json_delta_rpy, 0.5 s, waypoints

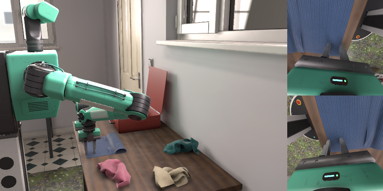R 271 -45 14, -1 0 -100, 100 0 -1, 31. L 267 121 14, 0 0 -100, -100 0 0, 29. Base. Camera 130 -1332 618, 32 92 -23, 94 -33 -2

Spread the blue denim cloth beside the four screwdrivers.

{"right": {"position": {"x": 8.3, "y": -0.2, "z": -2.5}, "rotation": {"roll": 0.1, "pitch": 0.0, "yaw": 0.1}, "grip": 0.10}, "left": {"position": {"x": 8.2, "y": -0.1, "z": -1.7}, "rotation": {"roll": 0.1, "pitch": -0.2, "yaw": 0.1}, "grip": 0.10}, "base": {"forward": -0.1, "left": 0.2, "turn_left": 0.0}}
